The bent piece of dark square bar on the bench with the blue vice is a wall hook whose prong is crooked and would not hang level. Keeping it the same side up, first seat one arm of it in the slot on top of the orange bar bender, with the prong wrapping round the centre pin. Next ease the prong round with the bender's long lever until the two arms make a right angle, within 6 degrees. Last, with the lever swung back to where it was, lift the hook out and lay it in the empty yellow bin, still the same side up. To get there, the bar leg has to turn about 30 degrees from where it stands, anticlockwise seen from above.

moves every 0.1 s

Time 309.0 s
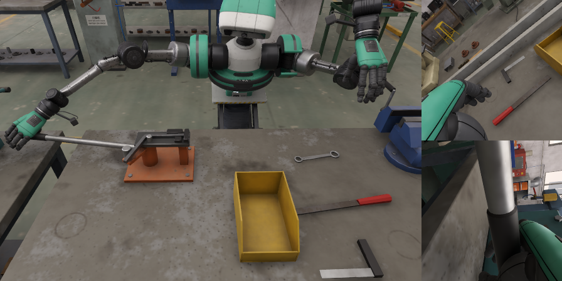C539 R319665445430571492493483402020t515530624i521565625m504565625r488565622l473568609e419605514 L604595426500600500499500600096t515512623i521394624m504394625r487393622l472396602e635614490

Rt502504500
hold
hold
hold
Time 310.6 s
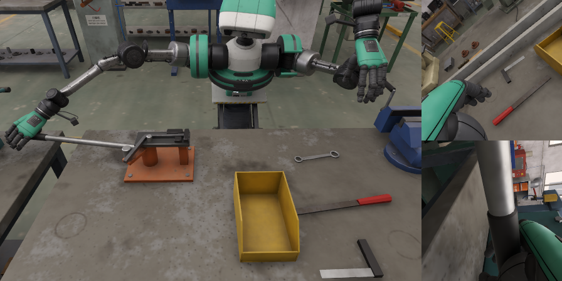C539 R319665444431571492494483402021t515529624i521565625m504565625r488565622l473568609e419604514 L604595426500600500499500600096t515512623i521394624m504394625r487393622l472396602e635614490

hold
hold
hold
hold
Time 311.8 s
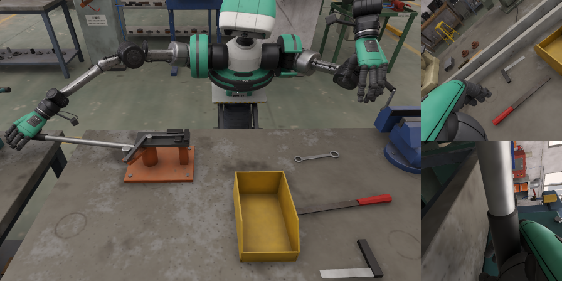C539 R319665444430571491494482402021t515528624i521565625m504565625r488565622l473568609e419605514 L604595426500600500499500600096t515512623i521394624m504394625r487393622l472396602e635614490

hold
R504500489
hold
hold
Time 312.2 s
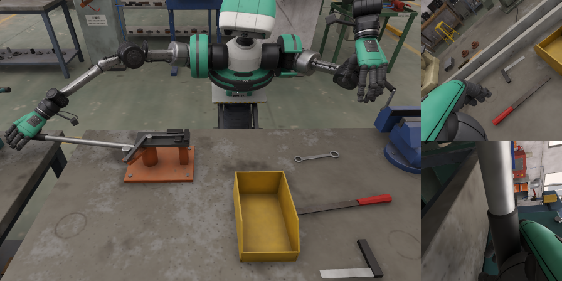C539 R319665444430571491494482402021t516529625i521565625m504565625r488565622l473568609e418605514 L604595426500600500499500600096t515512623i521394624m504394625r487393622l472396602e635614490

hold
Rt501505499
hold
hold
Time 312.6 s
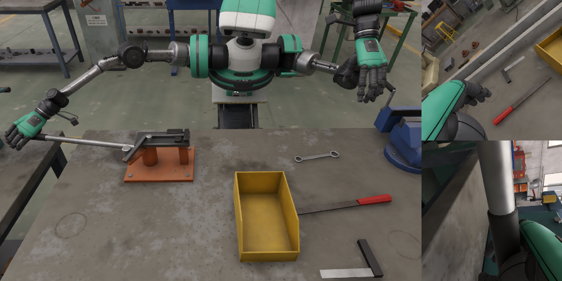C539 R319665444430571491495482402021t515529624i521565625m504565625r488565622l473568609e418605514 L604595426500600500499500600096t515512623i521394624m504394625r487393622l472396602e635614490

R505501490502504501500
hold
hold
hold
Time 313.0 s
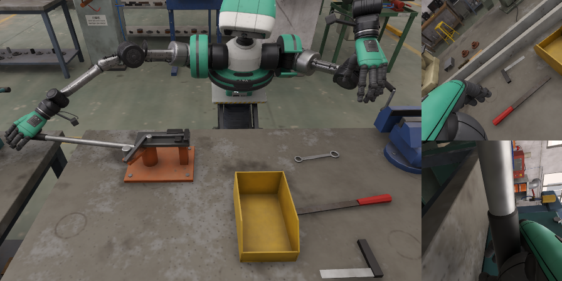C539 R319665444430571491495482402021t515529624i521565625m504565625r488565622l473568609e418605515 L604595426500600500499500600096t515512623i521394624m504394625r487393622l472396602e635614490

R504501489
Rt502505499
hold
R504501489502503501500
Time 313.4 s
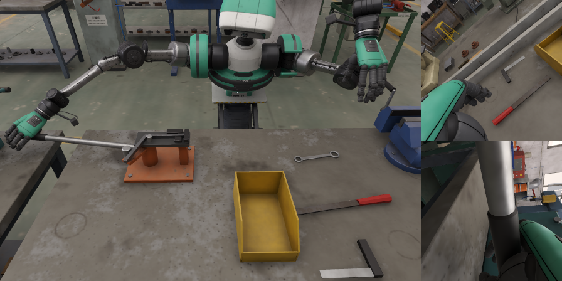C539 R319665444430571491495482402020t515529624i521565625m504565625r488565622l473568609e418605514 L604595426500600500499500600096t515512623i521394624m504394625r487393622l472396602e635614490

hold
hold
hold
Rt502504500
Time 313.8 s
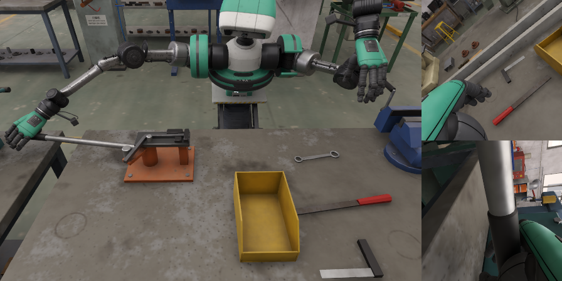C539 R319665444430571490495482402020t515529624i521565625m504565625r488565622l473568609e418605514 L604595426500600500499500600096t515512623i521394624m504394625r487393622l472396602e635614490

hold
hold
hold
hold
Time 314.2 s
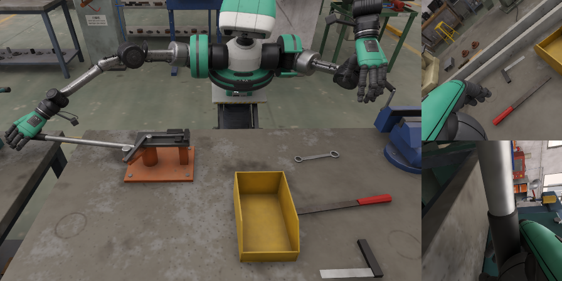C539 R319665444430571490495482402021t515528624i521565625m504565625r488565622l473568609e418605514 L604595426500600500499500600096t515512623i521394624m504394625r487393622l472396602e635614490

hold
hold
hold
Rt503506500
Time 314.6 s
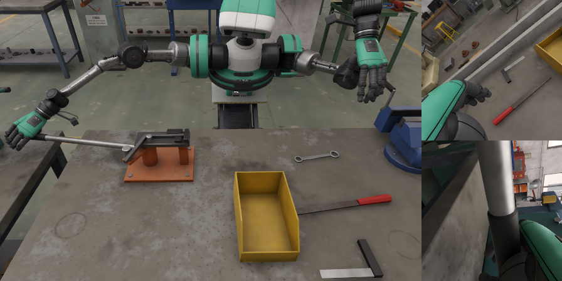C539 R319665444430571490495482402021t515528624i521565625m504565625r488565622l473568609e418605514 L604595426500600500499500600096t515512623i521394624m504394625r487393622l472396602e635614490

R504500489
hold
hold
hold
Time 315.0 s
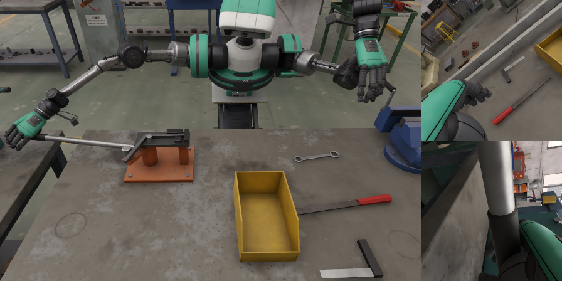C539 R319665444430571490495482402021t515528625i521565625m504565625r488565622l473568609e418605514 L604595426500600500499500600096t515512623i521394624m504394625r487393622l472396602e635614490

hold
hold
hold
hold
